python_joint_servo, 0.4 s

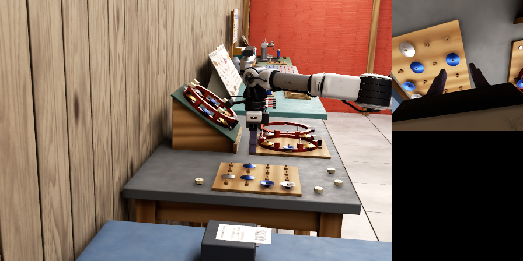R joints -62 102 88 100 78 90 -35, 741 94 77, 0 -1 -100, -7 -100 1, 54. Torso joints 560. Base. Camera 798 1612 490, 8 -97 -23, -100 -9 1
arm.servo_j([-1.077, 1.773, 1.537, 1.748, 1.359, 1.563, -0.607])
arm.gripper.move(0.054)
torso.move(0.560)
base.move(0.000, 0.000, 0.000)

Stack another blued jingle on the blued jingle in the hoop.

arm.servo_j([-1.075, 1.741, 1.579, 1.723, 1.404, 1.530, -0.577])
